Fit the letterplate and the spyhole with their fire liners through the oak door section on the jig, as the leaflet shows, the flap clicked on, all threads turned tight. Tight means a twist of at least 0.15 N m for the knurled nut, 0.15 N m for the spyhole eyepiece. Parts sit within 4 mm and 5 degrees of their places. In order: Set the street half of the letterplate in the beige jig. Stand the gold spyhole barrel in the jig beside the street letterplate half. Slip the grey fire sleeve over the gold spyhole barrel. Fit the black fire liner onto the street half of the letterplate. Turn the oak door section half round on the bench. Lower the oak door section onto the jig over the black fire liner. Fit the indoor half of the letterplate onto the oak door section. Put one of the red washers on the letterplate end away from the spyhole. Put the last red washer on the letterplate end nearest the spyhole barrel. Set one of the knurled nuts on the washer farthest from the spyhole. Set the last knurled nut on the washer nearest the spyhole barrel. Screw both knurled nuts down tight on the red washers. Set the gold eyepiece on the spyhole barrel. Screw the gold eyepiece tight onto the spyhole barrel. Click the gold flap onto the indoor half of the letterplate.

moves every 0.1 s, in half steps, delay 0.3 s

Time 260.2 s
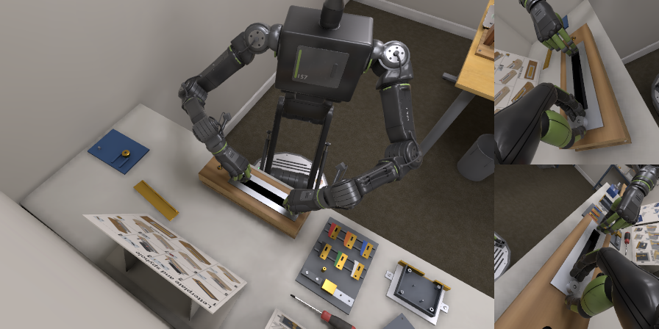C555 R500727397500600500593500463031t514524624i524570625m506569625r490540564l479539559e457703472 L549728366499600501594501467012t513468624i525441626m506441625r490457556l478458551e633693395

R499496503501414502500e500438433
R498496501501460502500
R501498502500490500500
hold
hold
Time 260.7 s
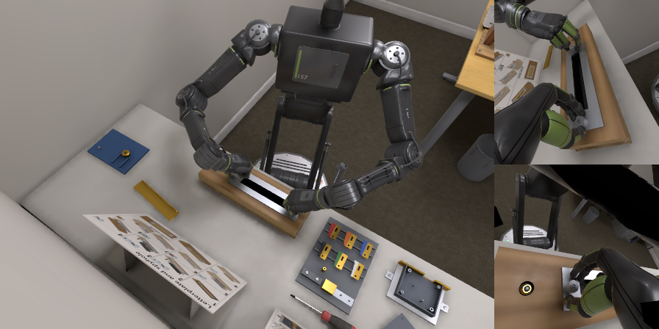C555 R500727397500600500586500550030t515524624i523569625m506569625r490540566l478539559e459692451 L549728366499600501594501467012t513468624i525441626m506441625r490457556l478458551e633693395

Rt500505500i500495500m501495500 Lt498483494
hold
Rt500504500i500495500m500495500
Rt500504500i500495500m500494500 Lt499482494i497513496
Rt500504500i500495500m500494500
